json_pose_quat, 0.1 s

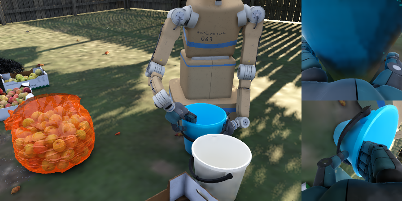R 528 -227 219, -29 56 -78, -37 68 63, 10, tips 0 -23 179, 43 13 183, 14 13 183, -14 13 183, -43 13 183. L 456 -79 96, 34 -94 -7, -94 -34 -2, 156, tips 0 123 161, 43 -121 166, 14 -121 166, -14 -121 166, -43 -121 166. Camera 1756 -476 984, -90 3 -44, 5 100 -2
{"right": {"position": [0.528, -0.227, 0.219], "rotation": [0.075, 0.230, -0.915, -0.324], "gripper": 0.010, "thumb": [0.000, -0.023, 0.179], "index": [0.043, 0.013, 0.183], "middle": [0.014, 0.013, 0.183], "ring": [-0.014, 0.013, 0.183], "little": [-0.043, 0.013, 0.183]}, "left": {"position": [0.456, -0.079, 0.096], "rotation": [0.385, 0.596, -0.424, 0.563], "gripper": 0.156, "thumb": [0.000, 0.123, 0.161], "index": [0.043, -0.121, 0.166], "middle": [0.014, -0.121, 0.166], "ring": [-0.014, -0.121, 0.166], "little": [-0.043, -0.121, 0.166]}}

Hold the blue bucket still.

{"right": {"rotation": [0.076, 0.230, -0.914, -0.324], "gripper": 0.000, "thumb": [0.000, -0.016, 0.177], "index": [0.043, 0.009, 0.182], "middle": [0.014, 0.010, 0.182], "ring": [-0.014, 0.010, 0.182], "little": [-0.043, 0.009, 0.182]}, "left": {"position": [0.456, -0.079, 0.097], "thumb": [0.000, 0.117, 0.166], "index": [0.043, -0.115, 0.169], "middle": [0.014, -0.115, 0.169], "ring": [-0.014, -0.115, 0.169], "little": [-0.043, -0.115, 0.169]}}
